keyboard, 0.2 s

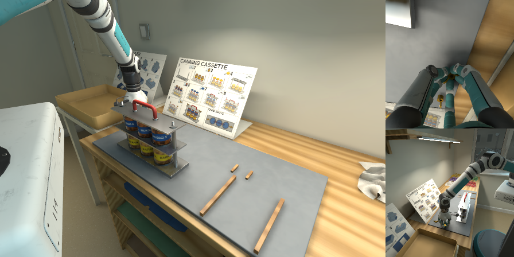R -247 403 794, 0 100 0, -14 0 99, 18, tips 0 -12 147, 14 -5 148, 12 16 147, -11 15 147, -11 -4 150. Base. Camera 1252, 0 48 88, 100 1 0

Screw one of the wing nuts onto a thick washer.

> r1 x18 thumb 0 7 -3 index -9 3 -5 middle -5 -7 -4 ring 5 -7 -4 little 6 2 -6
